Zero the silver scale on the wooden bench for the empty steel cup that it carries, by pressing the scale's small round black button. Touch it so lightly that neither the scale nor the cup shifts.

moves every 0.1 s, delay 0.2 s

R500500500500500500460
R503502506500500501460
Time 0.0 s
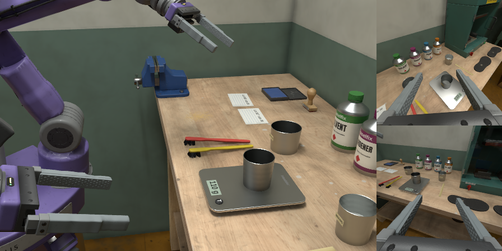C526 R474581354585536539540504409080e367536416 L519555463573549452449491414080e373544480

R507504515499501502460
R511508526498501503460
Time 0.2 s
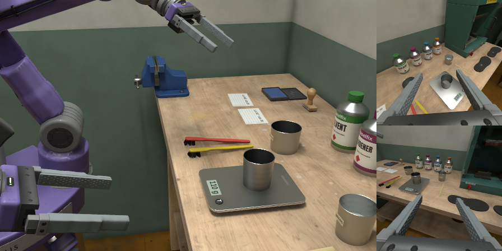C526 R474582355584537539540505409070e366536417 L519555462573549452449491414080e373544480

R514512535497501504460
R516516540497501505460
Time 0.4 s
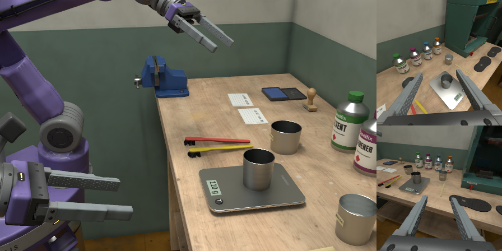C526 R477583361584539538539504408042e364536419 L519555463573549452449491414080e373544480

R517519541497501506500
R516521542497502506500
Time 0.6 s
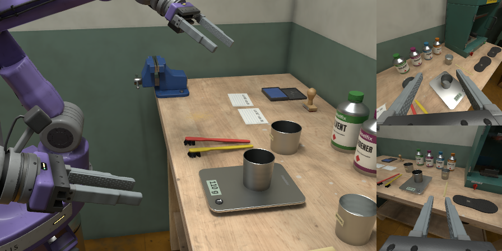C526 R480587370583543536539504408013e361535422 L519555463573549452449491414080e373544480

R515522542497502505500
R515524541497501505500
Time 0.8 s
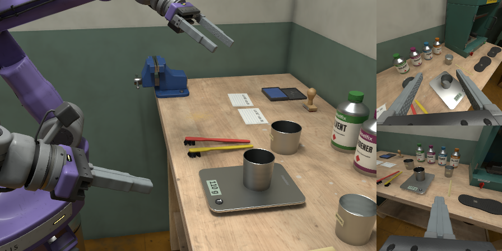C526 R484592379581548534537503407000e357535424 L519555463573549452449491414080e373544480

R516526539497501506500
R517528538497501506500
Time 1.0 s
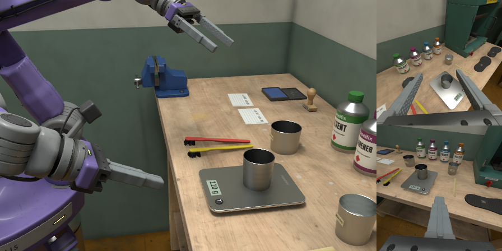C526 R488597388579552532536502407000e355535423 L519555463573549452449491414080e373544480

R518529537497501506500
R517528533497501505500
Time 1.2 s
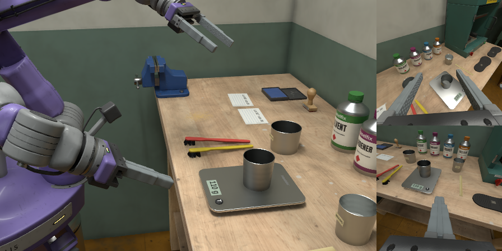C526 R492603397577556530535502406000e355535421 L519555463573549452449491414080e373544480

R517526529497501505500
R515523524498501505500
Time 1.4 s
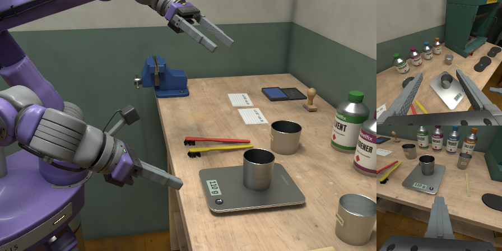C526 R496610405575560528534501406000e358535419 L519555463573549452449491414080e373544480

R513519518498501504500
R510515512
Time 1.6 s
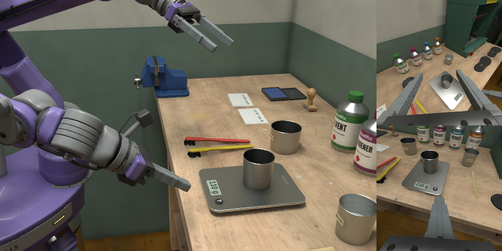C526 R499615410573563526533501406000e361536417 L519555463573549452449491414080e373544480

R507510508499501501500
R504506504
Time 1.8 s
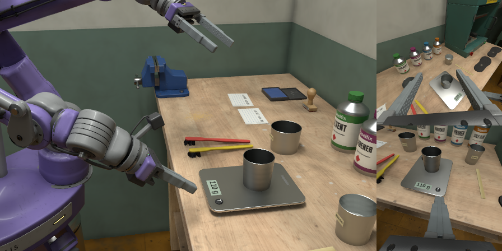C526 R502619413572565525533500406000e365536416 L519555463573549452449491414080e373544480

R501502501500500501500
R500500500
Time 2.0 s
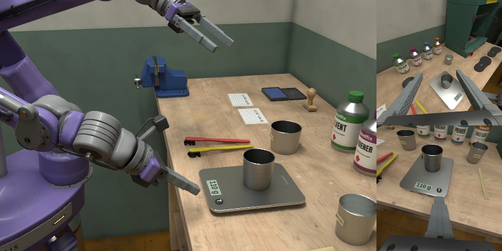C526 R503620414572565524532500405000e366536416 L519555463573549452449491414080e373544480

R500500500
hold
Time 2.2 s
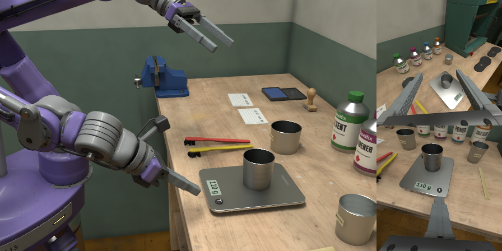C526 R503620414571566524532500405000e366536415 L519555463573549452449491414080e373544480

R505501502
R513502504
R519504506
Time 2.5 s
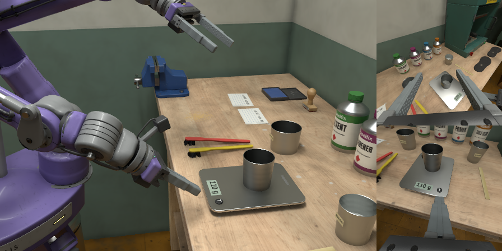C526 R503620414571566524532500405000e367536415 L519555463573549452449491414080e373544480

R522506508
R521507507
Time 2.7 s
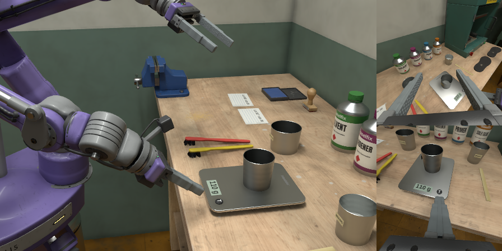C526 R507621415571566525532500405000e371537415 L519555463573549452449491414080e373544480

R517508506
R511509504
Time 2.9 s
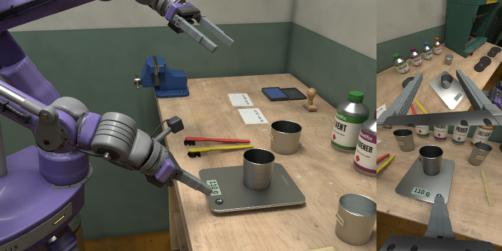C526 R512622417571566525532500405000e376538414 L519555463573549452449491414080e373544480

R506509502
R502508500
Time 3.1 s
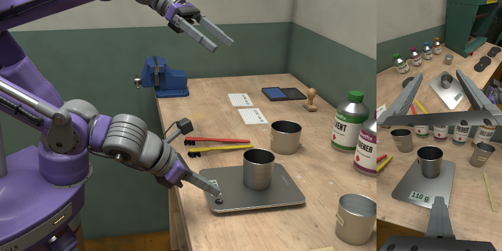C526 R515624418571566525532500405000e379539414 L519555463573549452449491414080e373544480

R501507500
R500505500
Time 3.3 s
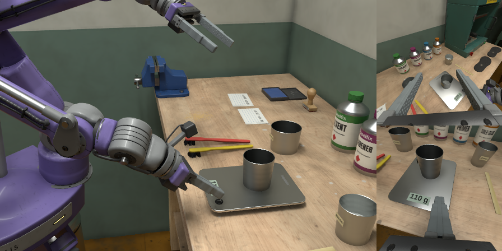C526 R516626419571566524532500405000e380540413 L519555463573549452449491414080e373544480

R500504500
R500503500
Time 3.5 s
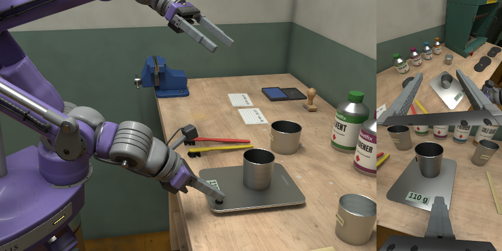C526 R516628419571566525532500405000e381540413 L519555463573549452449491414080e373544480

hold
hold
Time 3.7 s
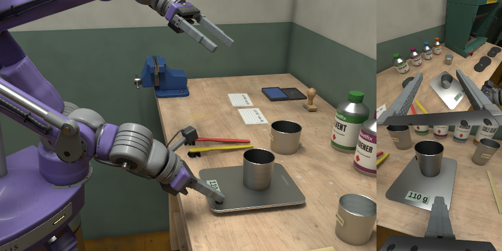C526 R516628419571566525532500405000e381540413 L519555463573549452449491414080e373544480

R500493500
R499484499500500500540
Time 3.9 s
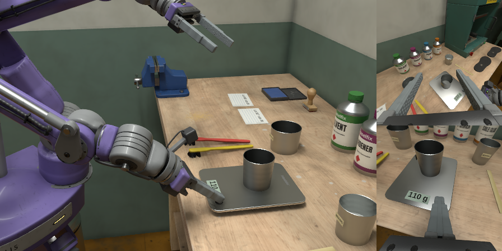C526 R516628419572565525532500405000e381540413 L519555463573549452449491414080e373544480

R494474498500500500540
R488466496500500500540
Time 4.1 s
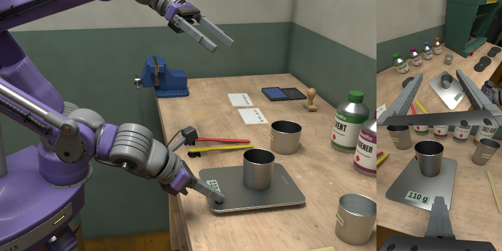C526 R516626419571566524532500405000e379539414 L519555463573549452449491414080e373544480

R479463493500500500540
R472463490500500500540
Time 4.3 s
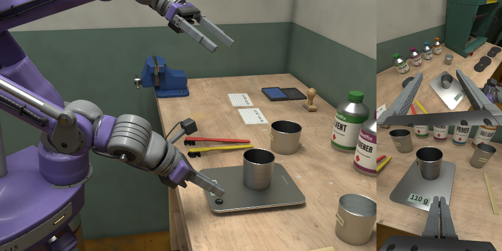C526 R514620418571566524532500405018e374538414 L519555463573549452449491414080e373544480

R470468489500500500540
R471475490
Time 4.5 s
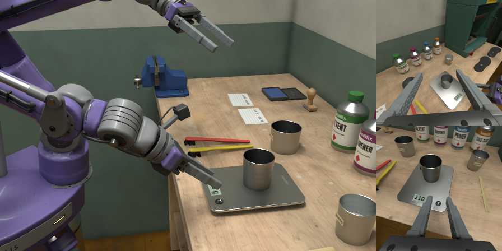C526 R509611416571566524532500405047e365536416 L519555463573549452449491414080e374544480

R477482492
R484488495
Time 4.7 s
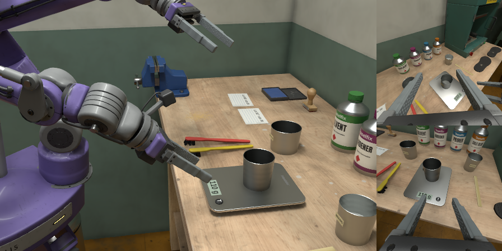C526 R502604414571566524532500405076e357536417 L519555463573549452449491414080e374544480

R492494497
hold
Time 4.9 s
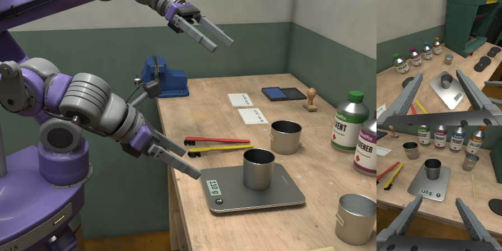C526 R497601412571566524532500405080e353535418 L519555463573549452449491414080e374544480

R500500500
hold
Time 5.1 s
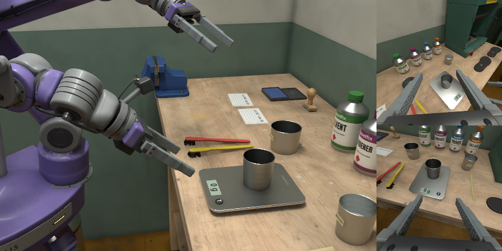C526 R496600412571566524532500405080e353535419 L519555463573549452449491414080e373544480

hold
hold
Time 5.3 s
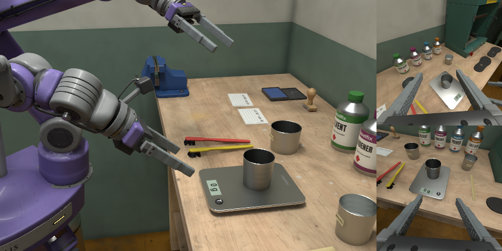C526 R496600412571566524532500405080e353535419 L519555463573549452449491414080e373544480

hold
hold
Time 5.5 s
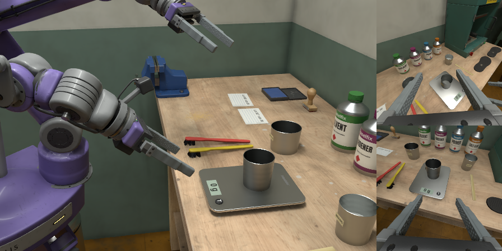C526 R496600412571566524532500405080e353535419 L519555463573549452449491414080e373544480

hold
hold
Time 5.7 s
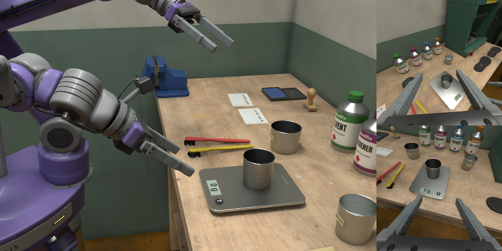C526 R496600412571566524532500405080e353535419 L519555463573549452449491414080e373544480

hold
hold
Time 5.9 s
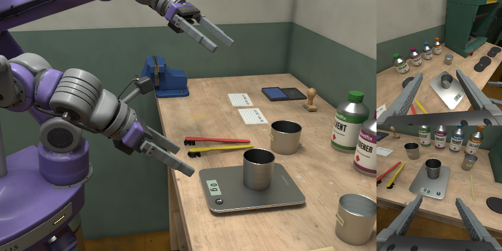C526 R496600412571566524532500405080e353535419 L519555463573549452449491414080e373544480

done
